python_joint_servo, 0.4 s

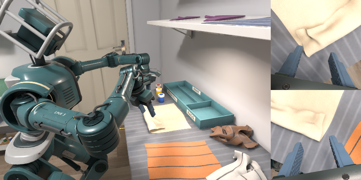R joints 93 44 -81 116 81 -84 37, 460 -117 109, 33 16 -93, 58 -81 7, 50. L joints 90 30 -81 92 94 -92 15, 488 93 84, 0 -13 -99, -73 -68 9, 50. Torso joints 268. Base. Camera 345 -774 498, 9 92 -39, 99 -13 -7
right.servo_j([1.615, 0.760, -1.420, 2.031, 1.407, -1.466, 0.644])
right.gripper.move(0.050)
left.servo_j([1.568, 0.532, -1.418, 1.598, 1.637, -1.611, 0.261])
left.gripper.move(0.050)
torso.move(0.268)
base.move(0.000, 0.000, 0.000)

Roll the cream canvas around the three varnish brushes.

right.servo_j([1.594, 0.860, -1.411, 2.197, 1.295, -1.365, 0.483])
right.gripper.move(0.054)
left.servo_j([1.561, 0.546, -1.416, 1.639, 1.640, -1.554, 0.101])
left.gripper.move(0.054)
